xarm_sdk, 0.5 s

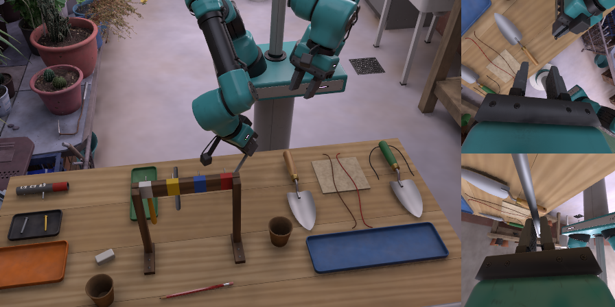R 626 -234 964, -14 50 -85, -80 -57 -20, 11. L 620 -102 1134, 16 -35 -92, -75 -65 11, 34. Camera 1489 -413 1784, -71 11 -69, 16 99 -1
right.set_servo_cartesian([625.6, -234.2, 964.1, -166.6, 28.9, -47.9])
right.set_gripper_position(99)
left.set_servo_cartesian([619.9, -102.2, 1134.2, 173.0, -21.7, -46.8])
left.set_gripper_position(306)

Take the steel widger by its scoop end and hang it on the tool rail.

right.set_servo_cartesian([632.5, -261.7, 1014.0, -160.0, 47.9, -52.6])
right.set_gripper_position(5)
left.set_servo_cartesian([641.7, -151.6, 1068.1, 173.1, -36.1, -60.8])
